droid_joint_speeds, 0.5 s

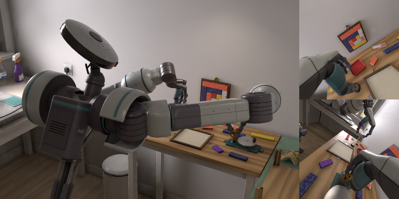R joints -53 125 65 70 140 -65 -86, 793 -405 85, 1 1 -100, 10 100 1, 18, tips 22 38 154, 34 75 155, 9 77 155. L joints 93 16 -58 98 31 -98 59, 795 -73 162, 0 0 -100, -100 0 0, 43, tips 22 -26 153, 34 -90 154, 9 -89 154. Torso joints 405. Base. Camera -929 -847 1015, 80 45 -40, 49 -87 1

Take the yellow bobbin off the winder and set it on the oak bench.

[-0.02, 0.04, 0.02, -0.06, 0.01, -0.10, -0.11, 1.00, 0.003, 0.037, -0.011, -0.002, -0.015, -0.004, -0.001, -0.013, -0.006, 0.00, 0.00, 0.00, 0.00, 0.00, 0.00, 0.00, 0.63, 0.000, 0.000, 0.000, 0.000, 0.000, 0.000, 0.000, 0.000, 0.000, 0.000, 0.000, 0.000, 0.000]
